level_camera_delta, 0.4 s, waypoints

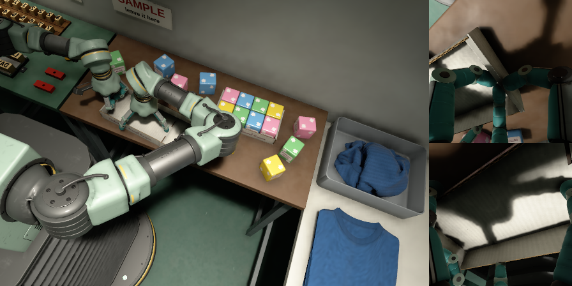R -164 886 522, -11 99 6, 5 7 -100, 142, tips 0 -85 144, 76 44 143, -75 43 144. L -282 879 582, -1 100 1, -89 -2 45, 9, tips 0 12 121, 10 -8 129, -9 -8 129. Base. Camera 907, 8 90 44, 100 -9 0

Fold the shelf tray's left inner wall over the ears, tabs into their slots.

R500508499501499504499t500501501i490493505m500499501 L494506500496499503529t500515512i515494504m485494504 B500500500
